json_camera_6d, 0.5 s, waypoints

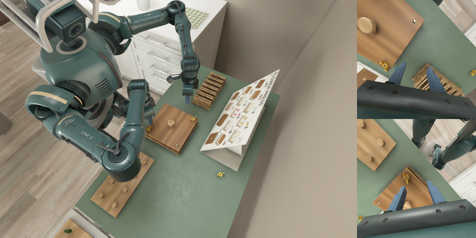R -144 -8 850, 1 52 85, -48 -75 46, 54. L 46 -113 913, 1 52 85, 10 -85 52, 54. Base. Camera 1680, -1 -52 -85
{"right": {"position": [-0.144, -0.008, 0.850], "rotation": [-0.878, 0.413, -0.241, -0.478, -0.746, 0.463], "gripper": 0.054}, "left": {"position": [0.046, -0.113, 0.913], "rotation": [-0.995, -0.080, 0.056, 0.097, -0.850, 0.518], "gripper": 0.054}, "base": [0.000, 0.000, 0.000]}

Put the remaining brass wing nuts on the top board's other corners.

{"right": {"position": [-0.144, -0.008, 0.850], "rotation": [-0.877, 0.415, -0.243, -0.480, -0.745, 0.463], "gripper": 0.054}, "left": {"position": [0.046, -0.113, 0.914], "rotation": [-0.995, -0.080, 0.056, 0.098, -0.850, 0.518], "gripper": 0.054}, "base": [-0.007, -0.017, 0.100]}
